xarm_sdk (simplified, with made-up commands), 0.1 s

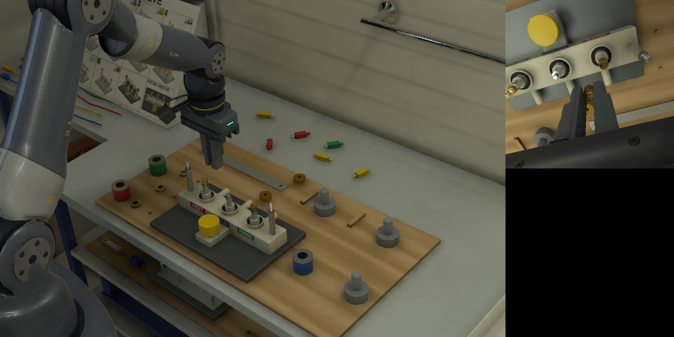R 521 140 911, 0 1 -100, -15 99 1, 11. Base. Camera -160 -925 1768, 48 66 -57, 78 -62 -7
arm.set_servo_cartesian([520.5, 140.4, 911.4, 179.2, 0.4, -171.5])
arm.set_gripper_position(86)
base.move(0.0, 0.0, 0.0)

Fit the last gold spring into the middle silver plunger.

arm.set_servo_cartesian([517.2, 104.4, 899.8, 179.6, 0.7, -171.5])
arm.set_gripper_position(65)
base.move(0.2, 0.0, 0.0)
